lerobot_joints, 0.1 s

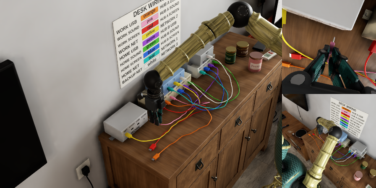R joints 123 -7 58 83 -48 -64 70, 680 285 66, -2 1 -100, 1 -100 -1, 10. Torso joints 560. Camera -136 1241 1211, 54 -57 -62, -76 -65 -6
{"j1.pos": 122.5, "j2.pos": -7.3, "j3.pos": 57.8, "j4.pos": 83.1, "j5.pos": -47.8, "j6.pos": -64.0, "j7.pos": 69.6, "grip.pos": 9, "t1.pos": 560.2}

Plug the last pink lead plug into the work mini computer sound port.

{"j1.pos": 122.3, "j2.pos": -7.4, "j3.pos": 57.6, "j4.pos": 82.7, "j5.pos": -47.9, "j6.pos": -63.9, "j7.pos": 69.2, "grip.pos": 0, "t1.pos": 560.2}
